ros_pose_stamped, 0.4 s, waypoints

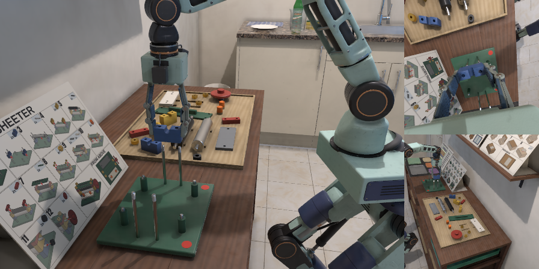R 560 33 189, 0 -1 -100, -96 28 -1, 67. Base. Camera 550 827 548, -8 -90 -44, -100 10 -1
pose: {position: {x: 0.5601, y: 0.0328, z: 0.1887}, orientation: {x: -0.600, y: 0.800, z: -0.004, w: 0.000}}
gripper: {position: 0.0666}
base: {forward: 0.0000, left: 0.0000, turn_left: 0.000}

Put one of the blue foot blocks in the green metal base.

pose: {position: {x: 0.5550, y: 0.0328, z: 0.1091}, orientation: {x: -0.597, y: 0.802, z: -0.006, w: -0.002}}
gripper: {position: 0.0535}
base: {forward: -0.0002, left: 0.0001, turn_left: 0.000}
